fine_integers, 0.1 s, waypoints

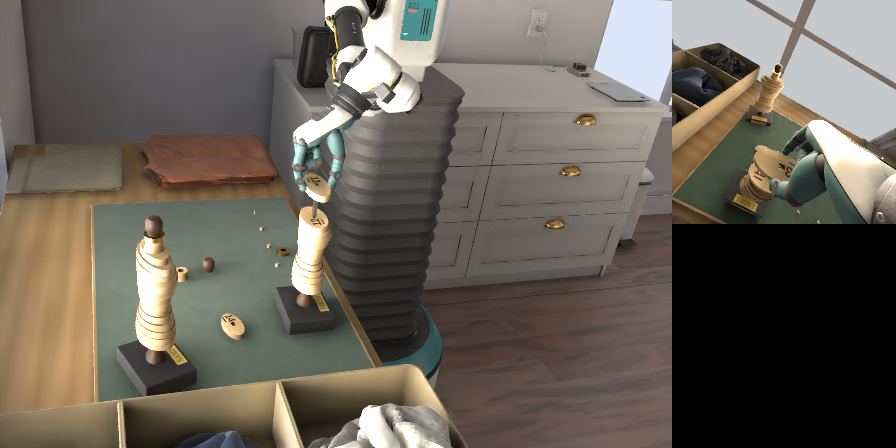R 642 -417 298, 21 1 -98, 0 -100 -1, 23, tips 14 19 124, 14 70 125, 7 45 63, -10 43 56, -22 42 50. Base. Camera 1699 -773 822, -82 31 -47, 30 95 11
64214,-41699,29786,-31164,-65,-3253,2291,1388,1949,12419,1434,7009,12494,672,4471,6269,-988,4329,5577,-2192,4196,5046,0,0,0

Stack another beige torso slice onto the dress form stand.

64343,-41538,29276,-31169,92,-3243,826,1591,4642,11723,1875,4560,11673,673,4473,6261,-1005,4312,5565,-2155,4198,5037,-64,7,-1
